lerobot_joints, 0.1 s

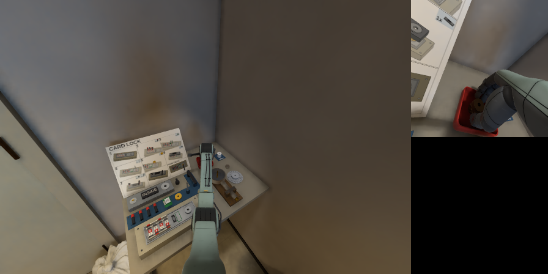R joints 6 43 70 1 -69 -1, 859 -67 914, 12 -1 -99, 99 -10 12, 39, tips 19 27 149, 31 85 150, 8 85 150, -14 49 74. Torso joints 590. Base. Camera 119 -9 1591, 84 -8 -54, -10 -100 0
{"j1.pos": 6.5, "j2.pos": 42.6, "j3.pos": 70.0, "j4.pos": 0.6, "j5.pos": -68.7, "j6.pos": -0.8, "grip.pos": 33, "thumb_x.pos": 19.3, "thumb_y.pos": 27.2, "thumb_z.pos": 148.6, "index_x.pos": 31.0, "index_y.pos": 84.9, "index_z.pos": 149.8, "middle_x.pos": 8.2, "middle_y.pos": 84.7, "middle_z.pos": 149.8, "ring_x.pos": -13.7, "ring_y.pos": 48.9, "ring_z.pos": 73.7, "t1.pos": 589.9, "forward.pos": 0.0, "left.pos": 0.0, "turn_left.pos": 0.0}

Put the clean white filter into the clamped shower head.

{"j1.pos": 6.5, "j2.pos": 42.9, "j3.pos": 70.7, "j4.pos": 0.6, "j5.pos": -69.7, "j6.pos": -0.8, "grip.pos": 34, "thumb_x.pos": 19.4, "thumb_y.pos": 26.8, "thumb_z.pos": 148.6, "index_x.pos": 31.0, "index_y.pos": 85.2, "index_z.pos": 149.8, "middle_x.pos": 8.2, "middle_y.pos": 84.7, "middle_z.pos": 149.7, "ring_x.pos": -13.2, "ring_y.pos": 48.4, "ring_z.pos": 78.6, "t1.pos": 589.9, "forward.pos": 0.0, "left.pos": 0.0, "turn_left.pos": 0.0}
